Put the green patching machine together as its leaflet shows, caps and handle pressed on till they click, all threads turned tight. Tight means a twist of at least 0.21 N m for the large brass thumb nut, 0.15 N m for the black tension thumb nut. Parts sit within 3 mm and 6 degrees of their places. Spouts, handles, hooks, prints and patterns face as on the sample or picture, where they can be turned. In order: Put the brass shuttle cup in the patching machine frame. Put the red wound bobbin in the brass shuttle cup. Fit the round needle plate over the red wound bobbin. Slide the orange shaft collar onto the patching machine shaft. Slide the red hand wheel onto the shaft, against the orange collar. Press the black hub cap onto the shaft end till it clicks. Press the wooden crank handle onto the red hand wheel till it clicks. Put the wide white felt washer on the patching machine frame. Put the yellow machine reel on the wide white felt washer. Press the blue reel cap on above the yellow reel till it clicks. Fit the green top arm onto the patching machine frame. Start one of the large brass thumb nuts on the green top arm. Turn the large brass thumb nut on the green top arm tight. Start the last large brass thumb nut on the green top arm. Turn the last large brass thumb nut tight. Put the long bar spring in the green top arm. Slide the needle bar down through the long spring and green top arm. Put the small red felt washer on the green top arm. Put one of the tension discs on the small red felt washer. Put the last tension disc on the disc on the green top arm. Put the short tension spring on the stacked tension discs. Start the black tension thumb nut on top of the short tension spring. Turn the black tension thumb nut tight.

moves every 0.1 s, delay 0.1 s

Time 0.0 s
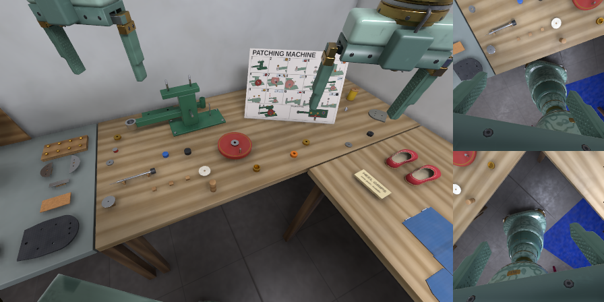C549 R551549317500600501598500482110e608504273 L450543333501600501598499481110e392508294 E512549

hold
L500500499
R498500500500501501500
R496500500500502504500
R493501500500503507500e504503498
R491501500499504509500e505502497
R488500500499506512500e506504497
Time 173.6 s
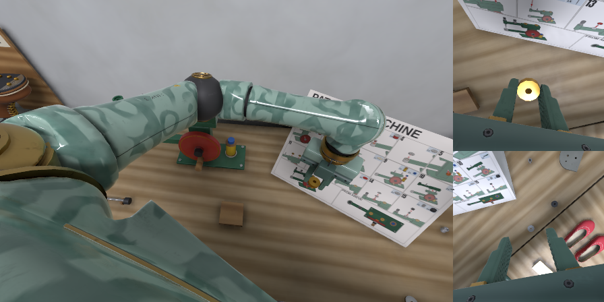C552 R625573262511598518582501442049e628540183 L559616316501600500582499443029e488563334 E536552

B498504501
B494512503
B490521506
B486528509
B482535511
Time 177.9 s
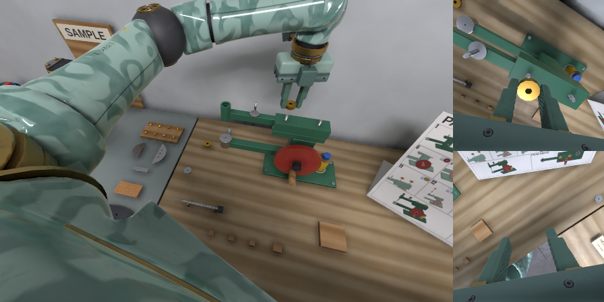C552 R625573262511598518582501442049e628540183 L543584355502600500600498505029e471538344 E536552

hold
L499499499500499500500
hold
hold
L500500500
L500502500501500501500
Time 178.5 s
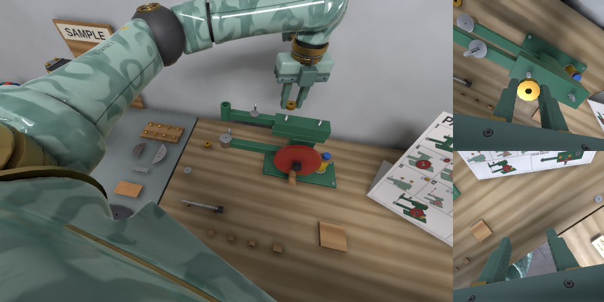C552 R625573262511598518582501442049e628540183 L543584355501600500600499506029e471538344 E536552

L500504500
L499505500
L499505500
L499505499
L500505499
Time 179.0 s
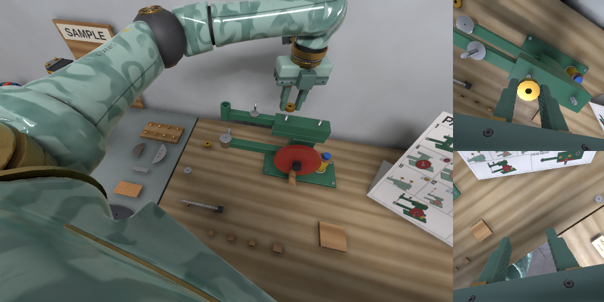C552 R625573262511598518582501442049e628540183 L543586355501600501600499506029e471540344 E536552

L500505500
L500505500
L500505499
L499505499
L499505500
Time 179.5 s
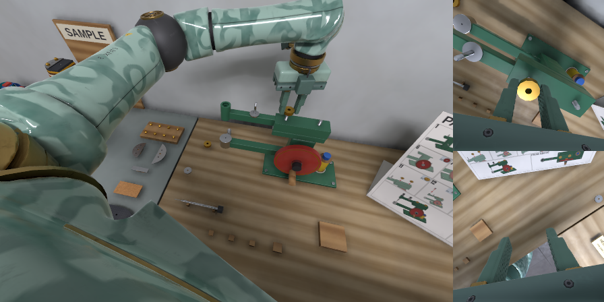C552 R625573262511598518582501442049e628540183 L543589355501600501600499506029e471541344 E536552

L500505500
L500505500
L500505499
L499505499
L499504500
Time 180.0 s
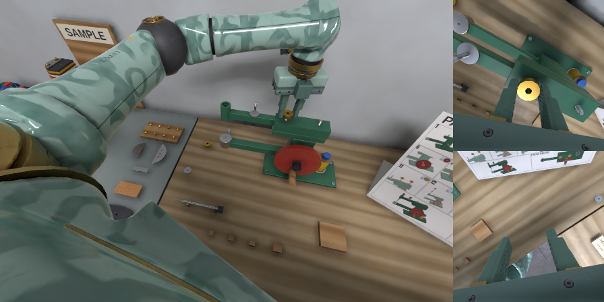C552 R625573262511598518582501442049e628540183 L543592355501600501600499506029e471543344 E536552

hold
hold
L500501499499522500500
L500501499499544501500
L500501499500554501500
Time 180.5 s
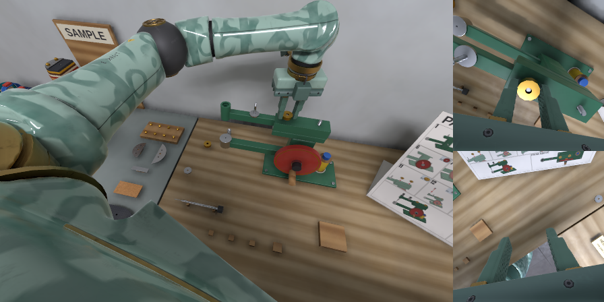C552 R625573262511598518582501442049e628540183 L543593355501600500599499485029e471545344 E536552

L500501499500555500500e502516498
L500501499500555500500
L500501499500555501500
L500500499500555501500
L500500499500555501500e504516495
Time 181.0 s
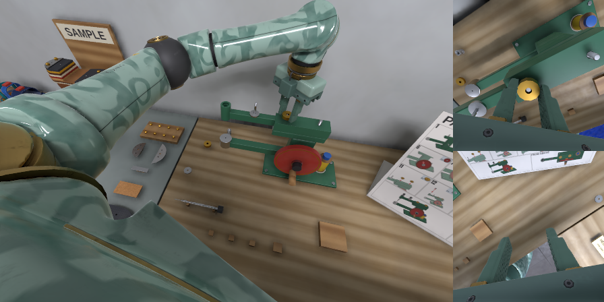C552 R625573262511598518582501442049e628540183 L543593355501600500542500409029e473552343 E536552

L500500498500555500500
L501500498500555500500
L501500498500555500500
L501500498500555500500e505515495
L501500498500555500500e504510496
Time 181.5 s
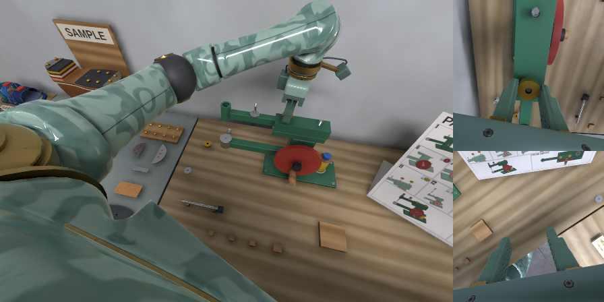C552 R625573262511598518582501442049e628540183 L543593355500600501447501415029e475559340 E536552

L501500498499555500500e501503499
L501500498499555500500
L500500498499555501500e501501499
L500500498500555501500e500498500
L500500498500555500500e500500500
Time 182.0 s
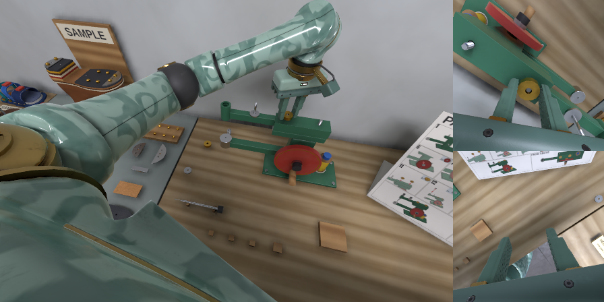C552 R625573262511598518582501442049e628540183 L542593355501600501400501498029e475560340 E536552

L500500498500555501500e501500500
L500500498499554501500e501499500
L500500498499555501500e501500500
L500500498500555501500e501500500
L500500498500555500500e500499500
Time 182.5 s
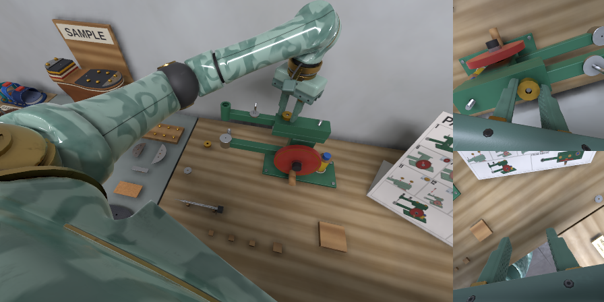C552 R625573262511598518582501442049e628540183 L542593355500600501444500583029e475560340 E536552

L500500498500555500500
L500500498500555501500
L500500498500551501510
L500500498499533500500
L500500498500513500500
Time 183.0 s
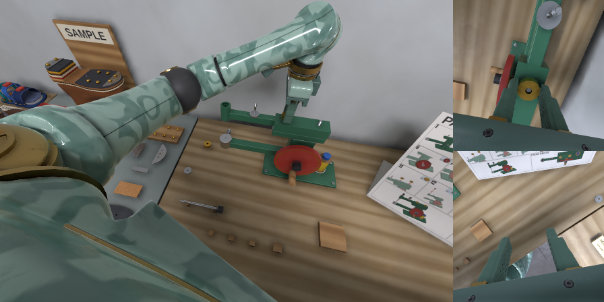C552 R625573262511598518582501442049e628540183 L543594355500600501533499594039e477564338 E536552

hold
L500500500500500500500
hold
L500499500500496500500
L499499500500477500500
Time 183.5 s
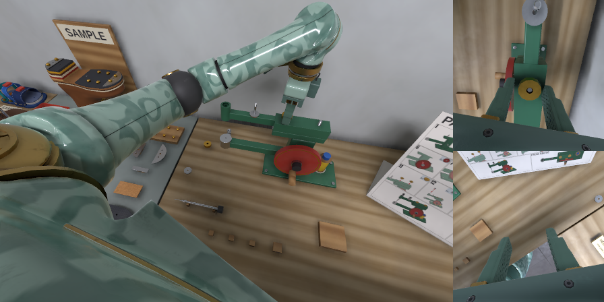C552 R625573262511598518582501442049e628540183 L543594355500600500537500593039e477564338 E536552

L499500500500456499500
L499500500500445499500
L499499500500444500500
L500499500500443500500
L500499500500443500500
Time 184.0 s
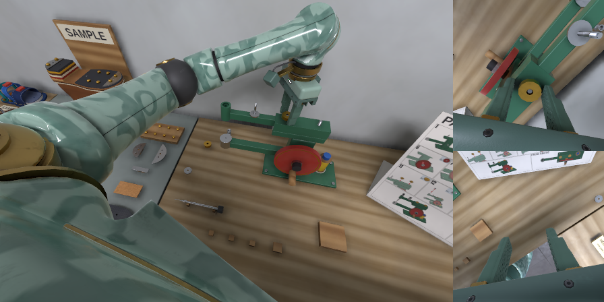C552 R625573262511598518582501442049e628540183 L543594355500600500456500590039e474557341 E536552

L499499500501443499500
L499499500501443499500
L499500500500443500500
L500500500500444500500
L500499500500443499500e498491502
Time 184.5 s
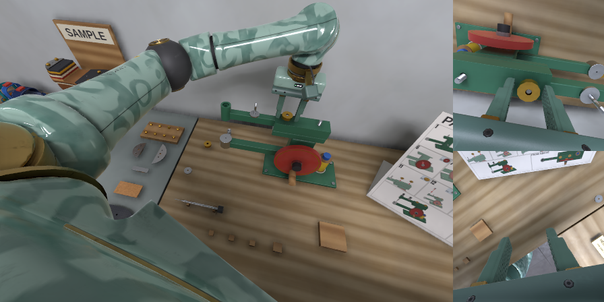C552 R625573262511598518582501442049e628540183 L543594355500600500400500507039e472549343 E536552

L499499499500442499500
L499499500500443500500
L499500500500443500500
L500500500500443500500
L500499500500444499500
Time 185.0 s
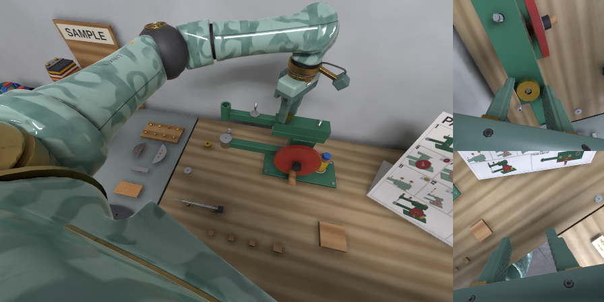C552 R625573262511598518582501442049e628540183 L543594355500600501444501417039e471543344 E536552

L499499500500443499500
L499499499500443500500
L499499500500443500500
L500499500500443500500
L499500500500443499500
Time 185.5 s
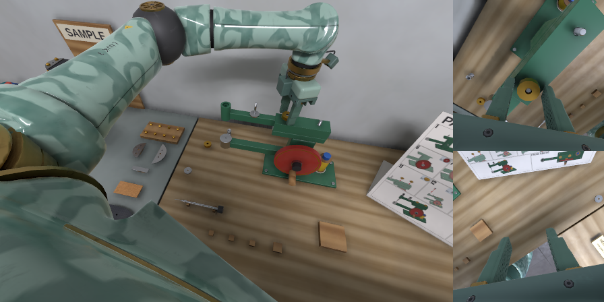C552 R625573262511598518582501442049e628540183 L543594355500600500543500410039e471536344 E536552

L499500499500443499500
L499499500500443500500
L500499500500443500500
L500499500501443500500
L499499500501447500500
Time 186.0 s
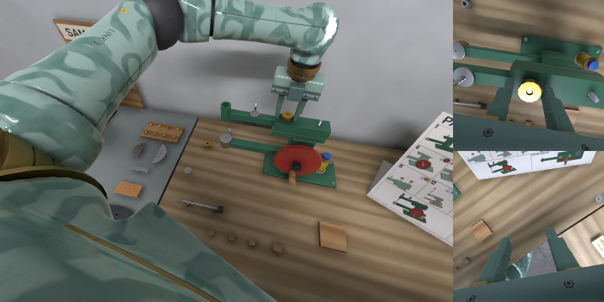C552 R625573262511598518582501442049e628540183 L543594355500600500600500492039e472529343 E536552

L499499500500466499500
hold
L500500500500498500500
L500499500500500500461
hold
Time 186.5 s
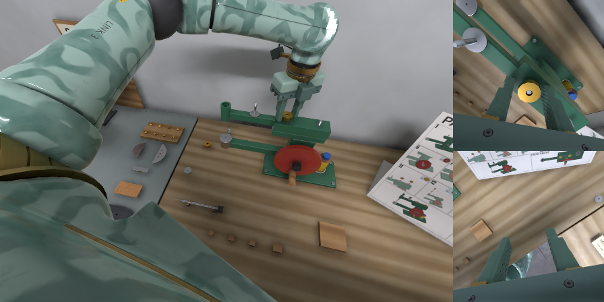C552 R625573262511598518582501442049e628540183 L543594355500600500594500533039e472526343 E536552

hold
hold
hold
hold
L499500499500523500500
L499500499500545500500
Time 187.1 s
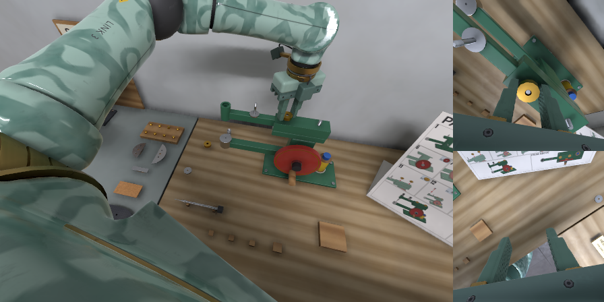C552 R625573262511598518582501442049e628540183 L543594355501600500598499521029e472527343 E536552

L499500498500554501500
L499500498500555501500
L499500498499556501500
L498500498499556501500
L498500498500555501500
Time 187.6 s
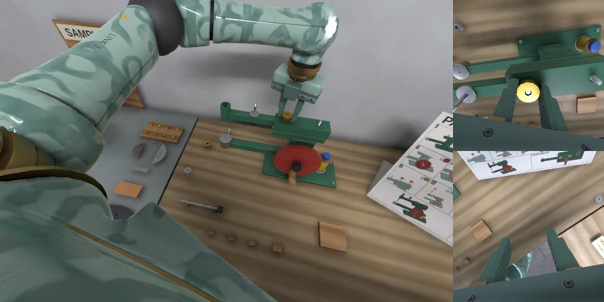C552 R625573262511598518582502442049e628540183 L543594355501600500570500429029e471535344 E536552

L498500498500555501500
L498500499500555501500
L498500499500555501500
L498500499500555501500
L498500499500555501500
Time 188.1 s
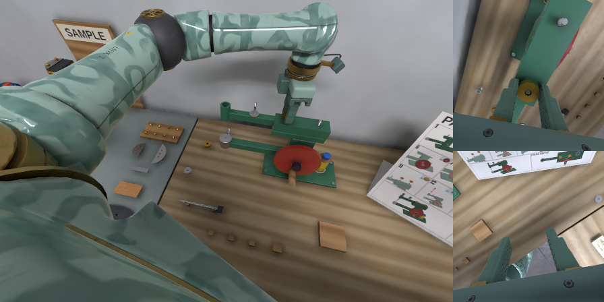C552 R625573262511598518582502442049e628540183 L543594355501600500479500402029e471542344 E536552

L498500499500556501500
L498500500500556501500
L498500500500555501500
L499500500500555501500
L499500500500555501500
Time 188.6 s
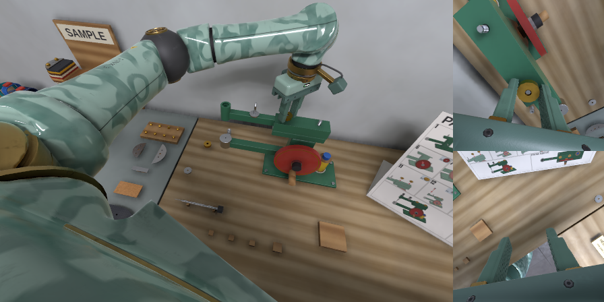C552 R625573262511598518582502442049e628540183 L543594355501600500406501466029e472548343 E536552

L499500500500555500500
L500500500500555500500
L500500500500555500500
L500500500500555500500
L501500500500555500500
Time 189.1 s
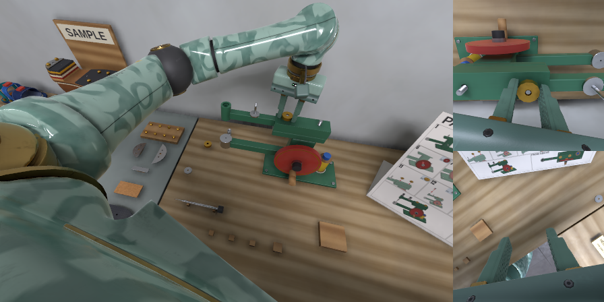C552 R625573262511598518582501442049e628540183 L542594355501600500421500561029e473555342 E536552

L501499499500555500500
L501499499500554500500
L502499499500555500500e507515494
L502499499500551500510
L502499498500533500500
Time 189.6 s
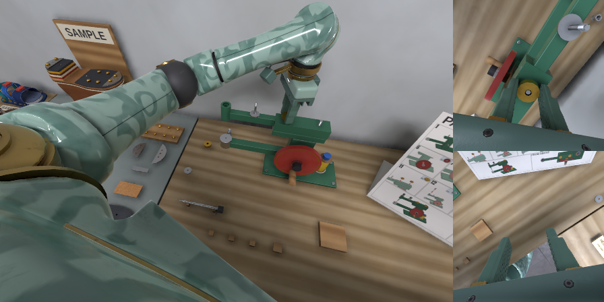C552 R625573262511598518582501442049e629540183 L542594355500600500507500600039e476561340 E536552

hold
L499500499500502500500
L499500500500496499500
L499500500500477499500
L500500500500456500500
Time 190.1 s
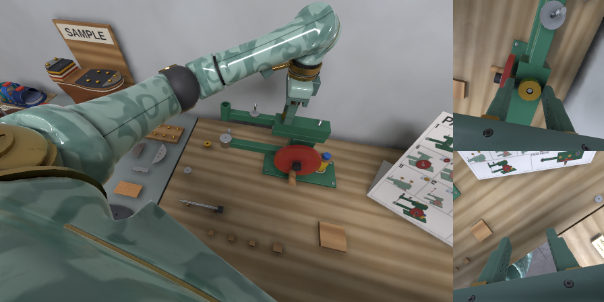C552 R625573262511598518582501442049e628540183 L543594355501600500505500600039e475561340 E536552

L500499500500445500500
L499499500501443500500
L499499500501443500500
L500499500500443499500e497490503
L500500500500443499500
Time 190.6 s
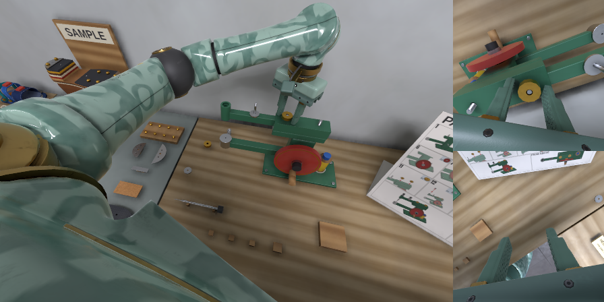C552 R625573262511598518582501442049e628540183 L543594355500600501417500556039e473554342 E536552

L499500499500443500500
L499499500500443500500
L499499500500444499500
L499499500500443499500
L499499500500443500500
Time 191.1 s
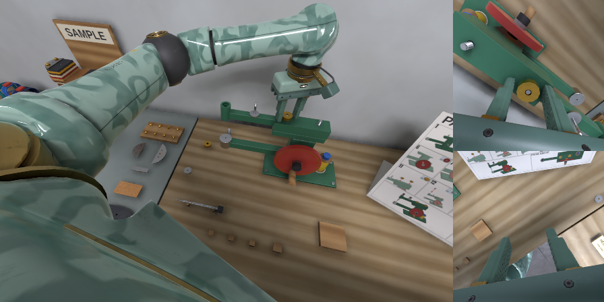C552 R625573262511598518582501442049e628540183 L543594355501600501410501457039e471547344 E536552

L500500500500443500500
L500500500500443500500
L500499499500443499500
L499499499500443499500
L499499500500443500500
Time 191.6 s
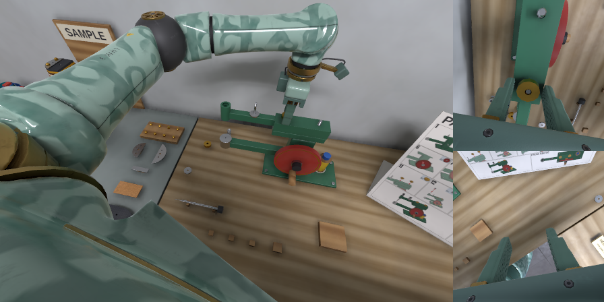C552 R625573262511598518582501442049e628540183 L543594355501600500492501400039e471540344 E536552

L499499500500443500500
L500499500500443500500
L500500500500443499500
L500500500500444499500
L499499500500444500500
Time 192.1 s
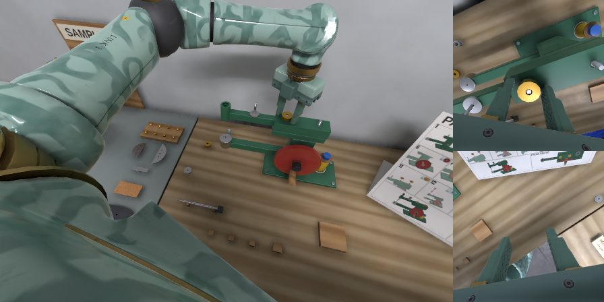C552 R625573262511598518582501442049e628540183 L543594355501600500582500443039e471533344 E536552

L499499500500443500500
L499499499501442499500
L499499500501443499500
L499499500500447500500
L500499500500466500500
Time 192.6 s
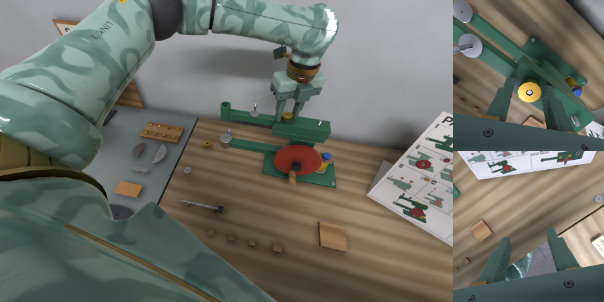C552 R625573262511598518582501442049e628540183 L543594355500600500591500541039e473526343 E536552

L500499500500487500500
hold
L499500500500500500461
hold
L500500499
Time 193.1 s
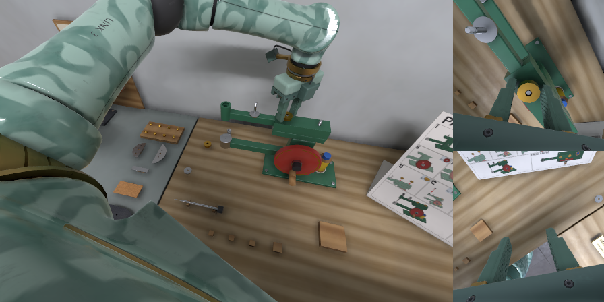C552 R625573262511598518582501442049e628540183 L543594355500600500586500551027e473525342 E536552

hold
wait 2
L499500498500524500500
L500500498499547500500
L499500498499557500500
L499500498499558500500
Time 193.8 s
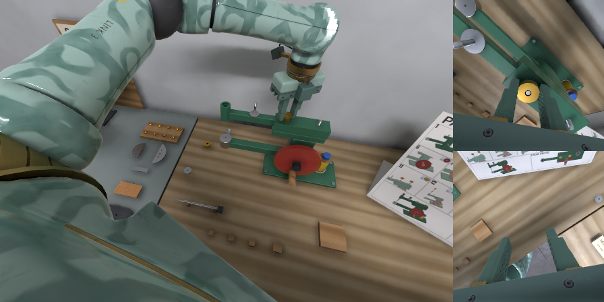C552 R625573262511598518582501442049e628540182 L543594355501600501599499511027e472529343 E536552

L499500498500558501500
L498500498500558501500
L498500498499558501500
L498500498500558501500
L498500498500557501500
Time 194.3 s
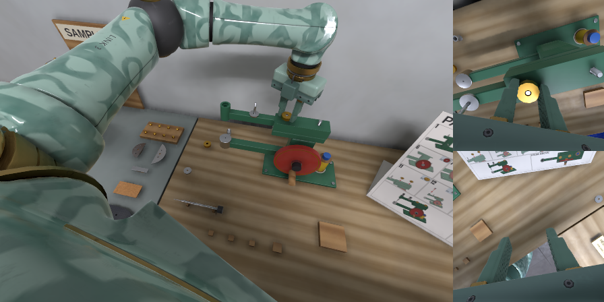C552 R625573262511598518582502442049e628540183 L543594355502600500560499420027e470536344 E536552

L497500498500557502500
L497500498500558502500
L497500499500558502500
L497500499500558501500
L497500500500558501500
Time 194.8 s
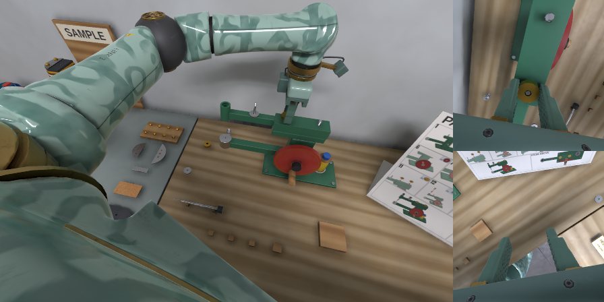C552 R625573262511598518582502442049e628540183 L543594355501600500462500408027e471543344 E536552

L498500500501558501500
L498500500501558501500
L498500500500558501500
L499500501500557501500
L499500501500557501500
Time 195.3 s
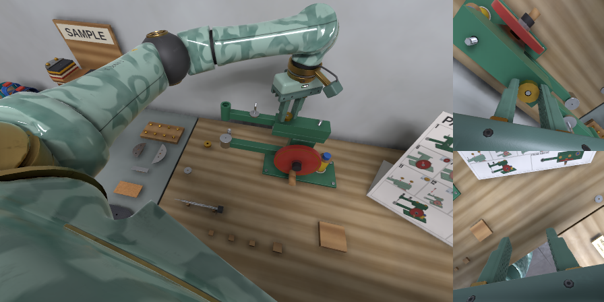C552 R625573262511598518582501442049e628540183 L543594355501600500401501488027e472550343 E536552

L500500501500557500500
L500500501500557500500
L501500500501555500500
L501500500501542500500
L501500500500527500500
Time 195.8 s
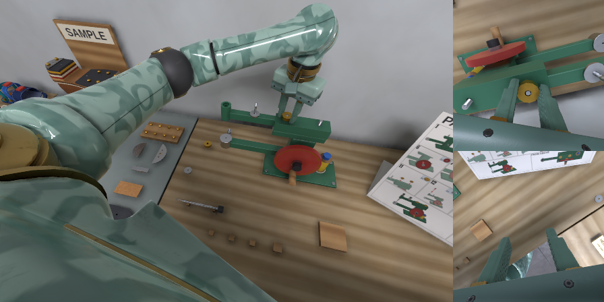C552 R625573262511598518582501442049e629540183 L542594355501600500436500577027e473556342 E536552

L502500500500520500500
L502500500500519500500
L502500499500519500500
L502500499500521500500
L502500499500534500500e506511495
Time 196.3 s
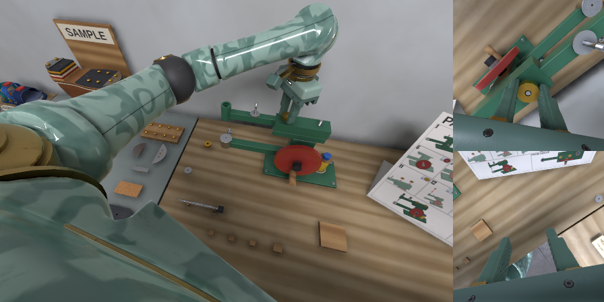C552 R625573262511598518582501442049e629540183 L542594355501600500469500595027e474558341 E536552

L502500499500545500511
L503500498500532500500
L502500499501512500500
hold
L499499500500496500500
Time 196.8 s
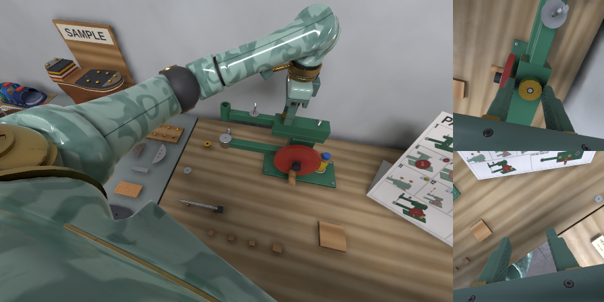C552 R625573262511598518582502442049e628540183 L543594355501600501516499599038e475562339 E536552

L499499500500477500500
L499499500500456500500
L499500500500445500500
L499500500500443499500
L500499500500443499500
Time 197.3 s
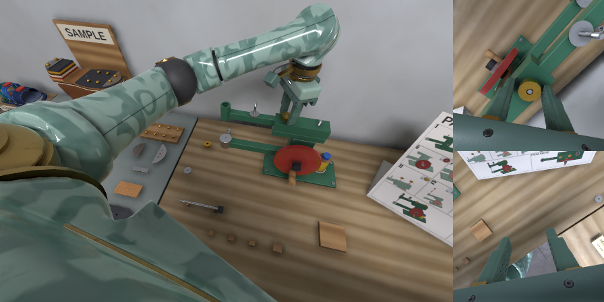C552 R625573262511598518582501442049e628540183 L543595355500600500455500589038e473556341 E536552

L500499499500443500500
L499499500500443500500e498490503
L499499500500443500500
L499500500500443499500
L500500500500443499500
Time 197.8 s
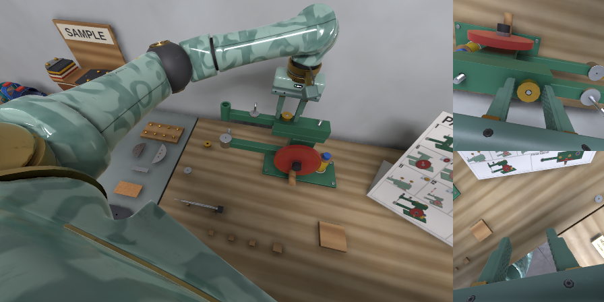C552 R625573262511598518582501442049e628540183 L543594355500600500400500505038e472550343 E536552

L499499500500443500500
L499499500500443500500
L500500499500444500500
L500500499500443500500
L500499500500443500500
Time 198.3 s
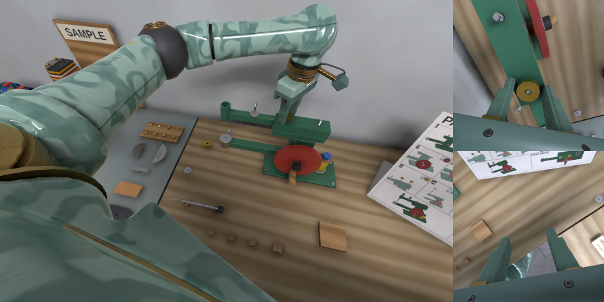C552 R625573262511598518582501442049e628540183 L543594355500600500445501416038e471543344 E536552

L499499500500443499500
L499499500500443499500
L499499500500443500500
L500499500500443500500
L500499500500443500500
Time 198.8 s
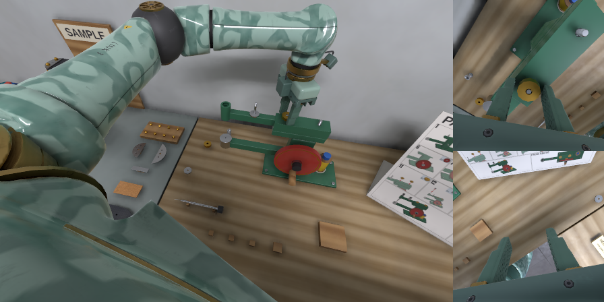C552 R625573262511598518582501442049e628540183 L543594355500600500545500411038e471536344 E536552

L499499499500443499500
L499499499500443499500
L499500500500444500500
L500500500500443500500
L500499500501443500500
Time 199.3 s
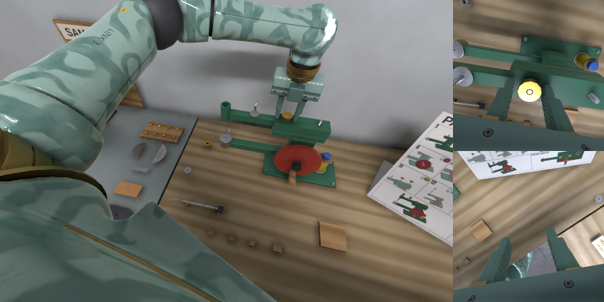C552 R625573262511598518582501442049e628540183 L543594355500600500600500493038e472529343 E536552

L499499500501447500500
L499499500500466499500
L500499500500487499500
hold
L499500499500501500462
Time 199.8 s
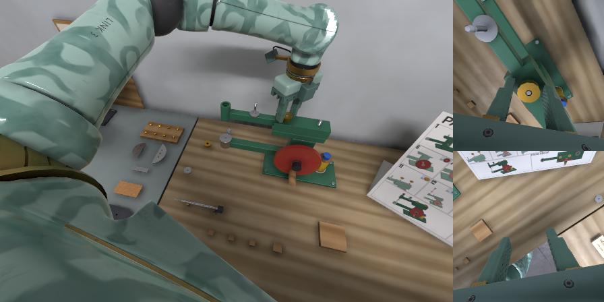C552 R625573262511598518582501442049e628540183 L543594355501600500585499553038e473525343 E536552

hold
L499500500500500500500
hold
hold
hold
L499500499500524501500
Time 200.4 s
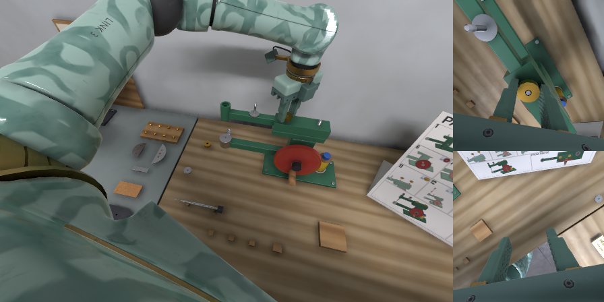C552 R625573262511598518582501442049e628540183 L543594355501600500585499553028e472525343 E536552

L499500499500547501500
L499500499500556501500
L499500499499557501500
L499500499499557501500
L499500499500558501500
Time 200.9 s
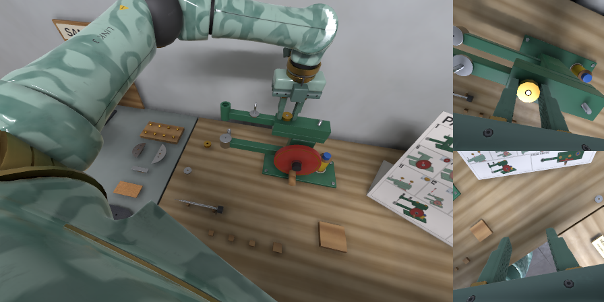C552 R625573262511598518582502442049e628540183 L543594355501600500596499471028e471532344 E536552

L498500499500558501500
L498500499500555501500
L498500499500542501500
L498500499500527501500
L498500499500520501500
